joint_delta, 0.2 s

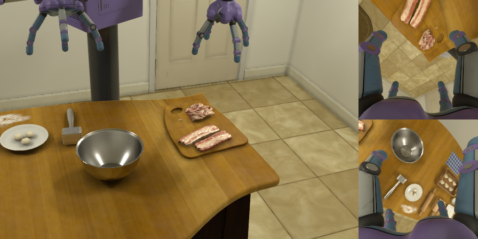R joints 28 94 116 -141 121 -76, 500 -557 385, 40 -26 -88, -55 -83 0, 195, tips 0 -110 179, 140 0 163, 0 109 179, -140 0 163. L joints 97 -23 12 130 138 -141, 736 -37 316, 0 0 -100, -37 -93 0, 195, tips 0 110 179, 110 0 179, 0 -110 179, -110 0 179. Camera 1646 -1333 982, -55 65 -53, 74 67 5

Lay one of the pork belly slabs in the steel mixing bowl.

R493513500518482512487t500512500i506500494m500488500r494500494 L486506525476524480500
